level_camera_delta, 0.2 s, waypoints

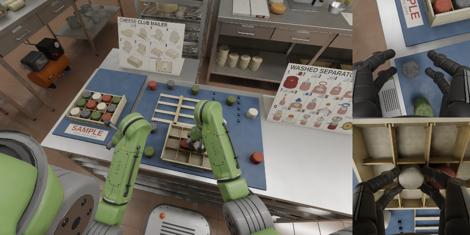R 103 682 308, 0 100 0, -98 0 21, 36, tips 18 -26 146, 18 26 146, -18 25 146, -18 -25 146. L -243 635 309, -48 84 25, 46 0 89, 55, tips 18 35 146, 18 -36 146, -18 -36 147, -18 35 146. Base. Head 12 56. Camera 746, 0 83 56, 100 0 0

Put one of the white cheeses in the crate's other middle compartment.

R500500500500500500504t500499500i500502500m500503500r500497500 L500500500500500500501i500500500m500499500r500500500 B500500500 E501500
